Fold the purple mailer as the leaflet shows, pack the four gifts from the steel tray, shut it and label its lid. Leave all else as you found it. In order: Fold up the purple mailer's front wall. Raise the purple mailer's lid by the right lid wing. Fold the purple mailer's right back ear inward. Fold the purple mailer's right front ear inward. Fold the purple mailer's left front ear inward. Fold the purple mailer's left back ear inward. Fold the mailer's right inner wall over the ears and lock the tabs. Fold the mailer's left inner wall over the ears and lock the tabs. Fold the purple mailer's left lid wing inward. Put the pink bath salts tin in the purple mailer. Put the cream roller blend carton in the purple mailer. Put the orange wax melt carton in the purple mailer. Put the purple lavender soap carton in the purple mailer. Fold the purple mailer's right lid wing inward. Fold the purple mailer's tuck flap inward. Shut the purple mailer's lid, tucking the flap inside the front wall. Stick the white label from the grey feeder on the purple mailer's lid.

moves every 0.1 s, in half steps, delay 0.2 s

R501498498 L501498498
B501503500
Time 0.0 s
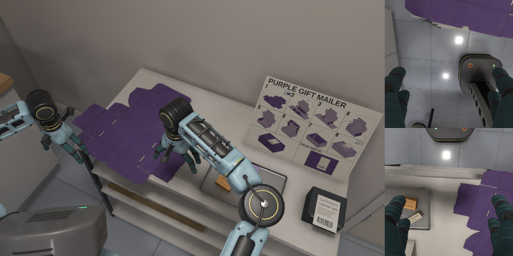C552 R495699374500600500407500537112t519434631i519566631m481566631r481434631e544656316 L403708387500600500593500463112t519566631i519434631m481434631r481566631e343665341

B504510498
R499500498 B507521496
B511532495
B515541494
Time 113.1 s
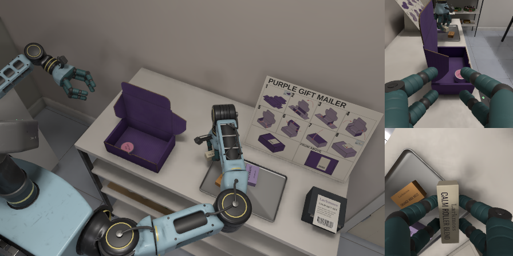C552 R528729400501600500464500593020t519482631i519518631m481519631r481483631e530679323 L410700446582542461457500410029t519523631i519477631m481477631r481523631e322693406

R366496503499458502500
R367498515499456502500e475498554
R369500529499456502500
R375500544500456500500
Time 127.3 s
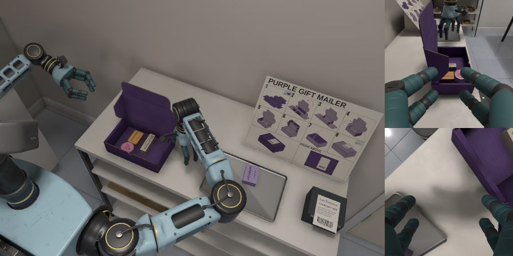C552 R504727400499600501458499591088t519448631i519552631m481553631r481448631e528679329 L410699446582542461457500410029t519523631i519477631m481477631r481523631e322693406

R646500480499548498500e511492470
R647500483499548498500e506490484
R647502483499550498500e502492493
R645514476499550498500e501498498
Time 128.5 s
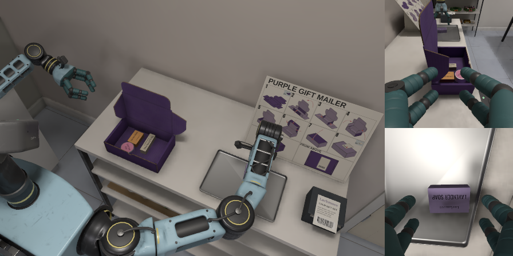C552 R565736388499600501531500595088t519448631i519552631m481553631r481448631e531680319 L410699446582542461457500410029t519523631i519477631m481477631r481523631e322692406

hold
hold
hold
R497522497500498500500
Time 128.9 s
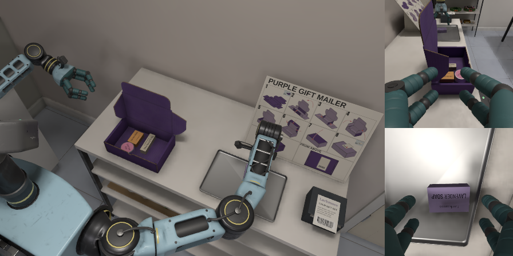C552 R566736388500600500532500595088t519448631i519552631m481553631r481448631e531680319 L410700446582542461457500410029t519523631i519477631m481477631r481523631e322693406

R497542495500496500500
R497552495
R497548497
R499540498
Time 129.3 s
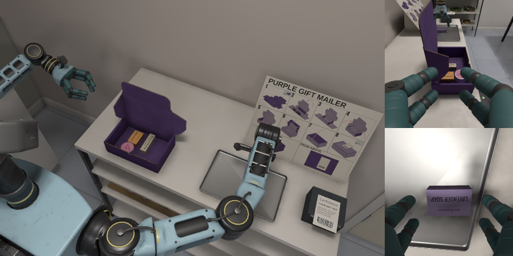C552 R565740388500600500530500595088t519448631i519552631m481553631r481448631e531681319 L410699446582542461457500410029t519523631i519477631m481477631r481523631e322693406

R499536498
R499524498
hold
hold
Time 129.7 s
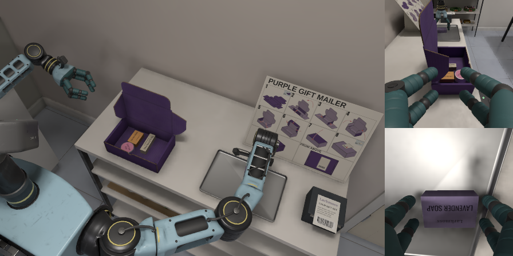C552 R565747388500600500530500595088t519448631i519552631m481553631r481448631e531684320 L410699446582542461457500410029t519523631i519477631m481477631r481523631e322693406

Rt500506500i500495500m500495500r500504500
hold
Rt500506500i500495500r500504500
Rt500506500i500495500m500495500r500504500
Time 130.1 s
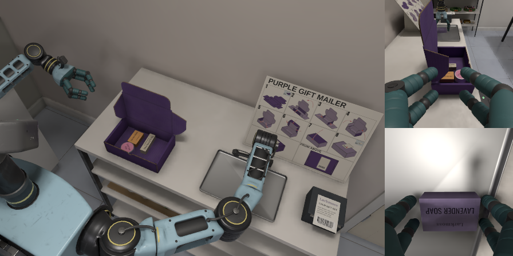C552 R565748388500600500530500595083t519451631i519550631m481551631r481449631e531685320 L410699446582542461457500410029t519523631i519477631m481477631r481523631e322692406

R497498497t500506500i500495500m500495500r500504500
Rt500506500i500495500m500495500r500504500
Rt500500501i500501500m500499500r500504500
Rm500501500r500504500
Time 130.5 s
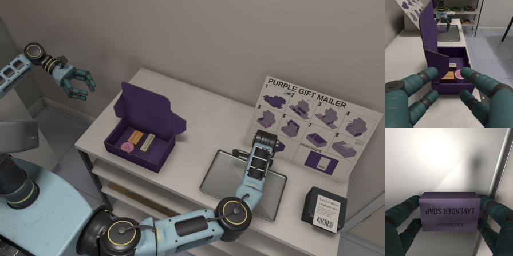C552 R565749388500600500530500595073t519457631i519546631m481546631r481454631e531685320 L410699446582542461457500410029t519523631i519477631m481477631r481523631e322693406

Rr500505500
Ri500498500m500498500r500501500
Rt500504499i500492500m500492500r500506500
Rt500508499i500486500m500486500r500511500
R499496498t500509499i500485500m500484500r500514499
R499486498m500486500r500514499
R499472498r500514499
R498442499
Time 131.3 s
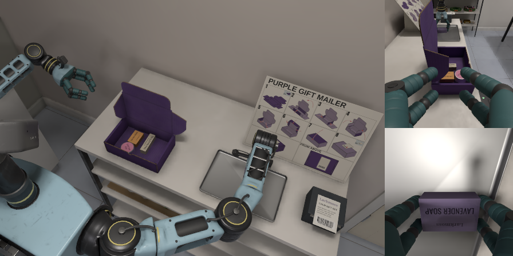C552 R565748388500600500530500595071t519457631i519545631m481545631r481457631e531685319 L410699446582542461457500410029t519523631i519477631m481477631r481523631e322693406

R498422499e504468499
R498432499
hold
hold
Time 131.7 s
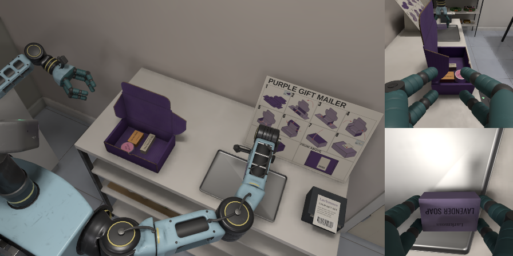C552 R565740388500600500530500595071t519458631i519545631m481545631r481457631e531682319 L410699446582542461457500410029t519523631i519477631m481477631r481523631e322692406

R499496498
hold
hold
R458476507
R418454518500502500500
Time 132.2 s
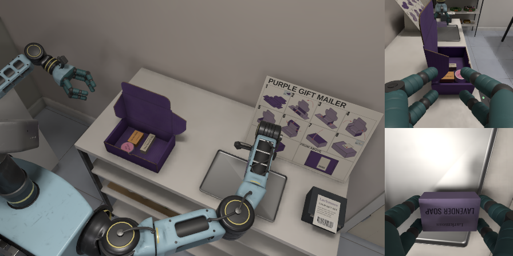C552 R565737388500600500530500595071t519458631i519545631m481545631r481457631e532680319 L410700446582542461457500410029t519523631i519477631m481477631r481523631e322692406

R383442527500504500500
R369444527500506500500
R362460525500506500500
R357478522500506500500e497496511
